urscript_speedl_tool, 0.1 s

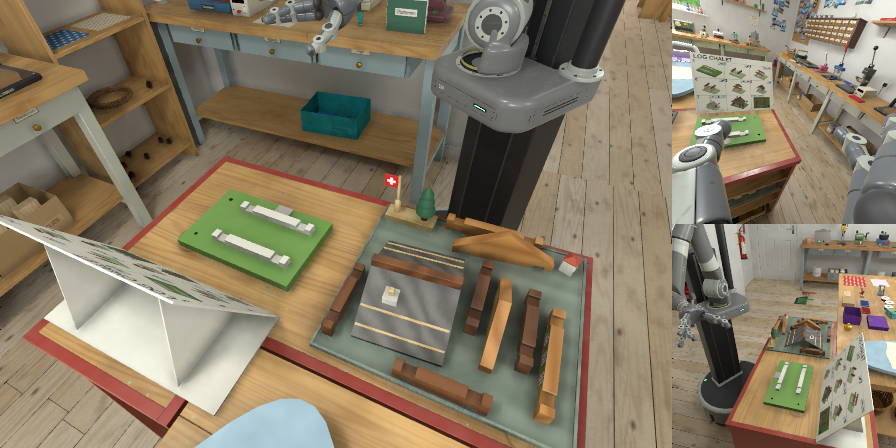R -117 308 915, -77 24 -59, -63 -16 76, 143, tips 0 -85 177, 30 124 157, 0 81 179, -30 124 157. Camera 633, -4 71 70, 100 5 0

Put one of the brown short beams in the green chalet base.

speedl(in_tool([0.068, -0.165, 0.058, 0.46, -0.29, -0.09]), a=5)
rq_move(43)
set_thumb([0.000, 0.031, 0.002])
set_index([0.000, 0.000, 0.000])
set_middle([0.000, -0.045, 0.001])
set_ring([0.000, 0.000, 0.000])
